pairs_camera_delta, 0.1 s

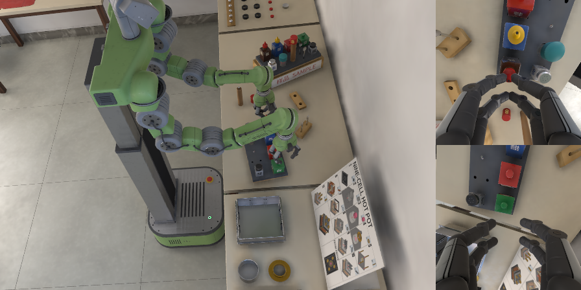R 278 45 1696, 11 56 82, 92 -38 13, 40, tips 19 -28 146, 18 28 147, -18 28 146, -18 -28 146. L 219 -149 1884, 14 55 82, -95 31 -4, 4, tips 19 11 146, 18 -10 146, -18 -4 147, -18 7 147. Base. Camera 1612, -11 -57 -82

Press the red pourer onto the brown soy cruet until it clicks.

R: position x=+0 y=+0 z=+0 grip=+1 thumb thumb_x=+0 thumb_y=+0 thumb_z=+0 index index_x=+0 index_y=+0 index_z=+0 middle middle_x=+0 middle_y=+0 middle_z=+0 ring ring_x=+0 ring_y=+0 ring_z=+0 | L: position x=+0 y=+1 z=+3 grip=-4 thumb thumb_x=+0 thumb_y=-11 thumb_z=-5 index index_x=+0 index_y=+16 index_z=-8 middle middle_x=+0 middle_y=+18 middle_z=-10 ring ring_x=+0 ring_y=-17 ring_z=-9 | base forward=+0 left=+0 turn_left=+0.0
